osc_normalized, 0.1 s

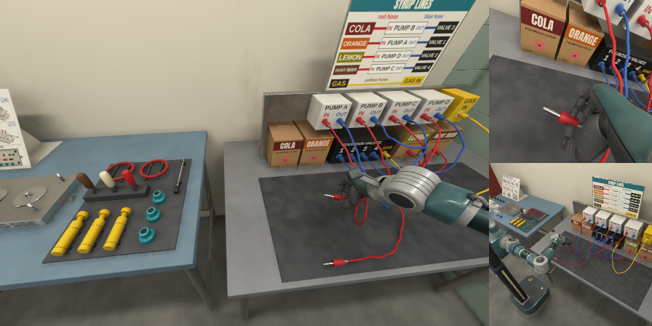R 454 -351 98, 6 24 -97, 94 -33 -2, 4, tips 17 34 106, 18 59 108, 6 46 63, -10 43 56, -22 41 51. Base. Head -6 41. Camera 135 -12 565, 75 -8 -66, -10 -99 0

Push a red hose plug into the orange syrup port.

[0.020, -0.034, -0.003, 0.001, -0.007, -0.109, 1.00, 0.000, 0.010, -0.017, 0.000, 0.000, 0.000, 0.000, 0.000, 0.000, 0.000, 0.000, 0.000, 0.000, 0.000, 0.000, 0.000, 0.000, 0.000, 0.000, 0.000]
